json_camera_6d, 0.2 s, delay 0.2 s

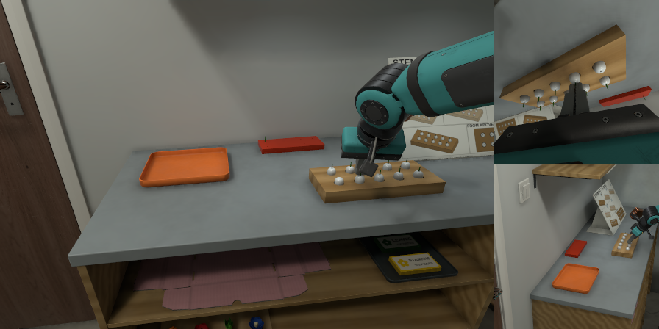R 259 10 662, 12 53 84, -98 -5 18, 1. Camera 1155, -3 -90 -43
{"arm": {"position": [0.259, 0.010, 0.662], "rotation": [-0.137, 0.844, -0.518, -0.983, -0.052, 0.176], "gripper": 0.001}}

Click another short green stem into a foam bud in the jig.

{"arm": {"position": [0.258, 0.012, 0.664], "rotation": [-0.137, 0.844, -0.518, -0.983, -0.051, 0.176], "gripper": 0.014}}
